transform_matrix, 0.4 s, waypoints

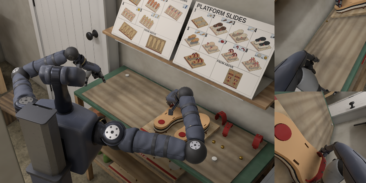R 493 -368 889, 45 -20 -87, 39 92 -1, 79, tips 11 -1 124, 23 95 127, 5 92 125, -10 42 56, -22 42 51. L 492 111 921, 0 0 -100, -64 77 0, 63, tips 15 6 124, 15 -100 125, 6 -43 74, -10 -41 66, -22 -39 60. Base. Camera -837 -717 1991, 74 32 -59, 39 -92 -1
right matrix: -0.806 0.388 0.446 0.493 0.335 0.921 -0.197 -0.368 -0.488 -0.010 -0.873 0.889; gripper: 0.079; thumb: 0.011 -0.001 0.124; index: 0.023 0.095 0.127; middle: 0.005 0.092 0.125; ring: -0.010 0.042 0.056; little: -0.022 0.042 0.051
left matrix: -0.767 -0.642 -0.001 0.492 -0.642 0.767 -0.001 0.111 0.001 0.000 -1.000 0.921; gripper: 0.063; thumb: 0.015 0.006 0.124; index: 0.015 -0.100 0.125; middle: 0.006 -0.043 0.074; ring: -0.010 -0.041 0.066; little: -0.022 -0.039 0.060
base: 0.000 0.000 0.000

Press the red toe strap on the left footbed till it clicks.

right matrix: -0.805 0.387 0.450 0.493 0.338 0.922 -0.189 -0.368 -0.488 0.000 -0.873 0.890; gripper: 0.091; thumb: 0.012 -0.009 0.123; index: 0.023 0.102 0.125; middle: 0.005 0.103 0.125; ring: -0.010 0.041 0.058; little: -0.022 0.040 0.054
left matrix: -0.768 -0.641 0.002 0.492 -0.641 0.768 0.003 0.110 -0.003 0.001 -1.000 0.921; gripper: 0.064; thumb: 0.014 0.007 0.125; index: 0.015 -0.100 0.126; middle: 0.006 -0.044 0.074; ring: -0.010 -0.041 0.065; little: -0.021 -0.039 0.060
